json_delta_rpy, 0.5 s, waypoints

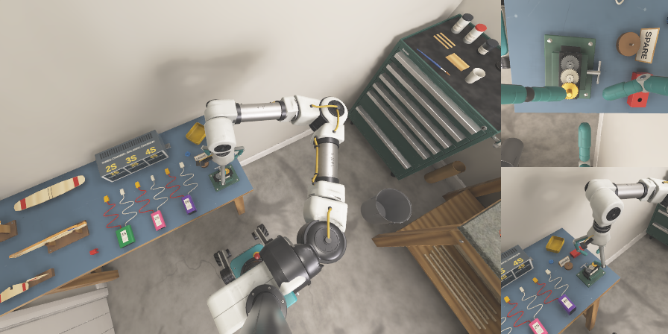R 461 -108 77, 12 2 -99, 87 -49 9, 46, tips 0 -29 167, 25 15 167, -26 15 167. Camera 135 -35 891, 31 -18 -93, -51 -86 0

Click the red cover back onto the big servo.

{"arm": {"position": {"x": 115.3, "y": -20.5, "z": -56.5}, "rotation": {"roll": -2.1, "pitch": 4.2, "yaw": 24.0}, "thumb": {"thumb_x": 0.0, "thumb_y": -0.2, "thumb_z": 0.1}, "index": {"index_x": 0.2, "index_y": 0.2, "index_z": 0.1}, "middle": {"middle_x": -0.7, "middle_y": 0.2, "middle_z": -0.1}}}
